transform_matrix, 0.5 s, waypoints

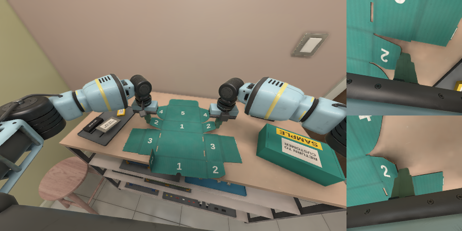R 587 -173 40, 0 -1 -100, -1 -100 1, 0. L 590 179 35, 2 0 -100, 1 100 0, 0. Base. Head 6 44. Camera 188 8 481, 71 7 -70, 10 -99 0
right matrix: 1.000 -0.009 -0.002 0.587 -0.009 -1.000 -0.009 -0.173 -0.002 0.009 -1.000 0.040; gripper: 0.000
left matrix: -1.000 0.006 0.015 0.590 0.006 1.000 0.001 0.179 -0.015 0.001 -1.000 0.035; gripper: 0.000
base: 0.000 0.000 0.000
head: 0.100 0.774

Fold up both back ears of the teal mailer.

right matrix: 1.000 -0.004 -0.001 0.590 -0.004 -1.000 -0.006 -0.102 -0.001 0.006 -1.000 0.060
left matrix: -1.000 0.008 0.014 0.590 0.008 1.000 -0.004 0.175 -0.014 -0.003 -1.000 0.037
head: 0.100 0.772
